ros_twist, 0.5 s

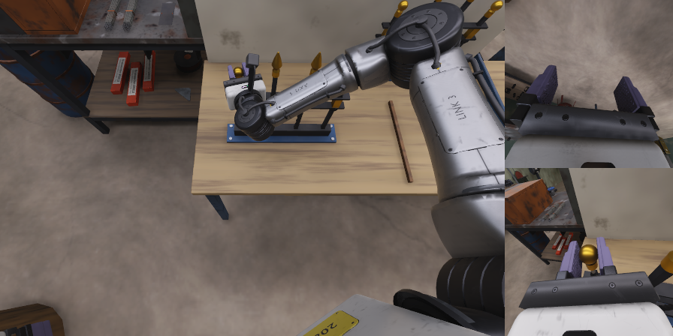R 630 -227 322, 96 -26 -13, -26 -97 0, 27. L 304 461 238, 0 0 -100, 0 -100 0, 94. Base. Head -30 69. Camera 209 -28 811, 32 -18 -93, -50 -87 0

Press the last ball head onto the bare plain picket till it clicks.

right_twist: {linear: {x: -0.001, y: 0.004, z: -0.034}, angular: {x: 0.00, y: 0.00, z: 0.00}}
right_gripper: {position: 0.000}
left_twist: {linear: {x: 0.000, y: 0.000, z: 0.000}, angular: {x: 0.00, y: 0.00, z: 0.00}}
left_gripper: {position: 0.094}
cmd_vel: {linear: {x: 0.000, y: 0.000}, angular: {z: 0.000}}
head: {pan: 0.00, tilt: 0.00}
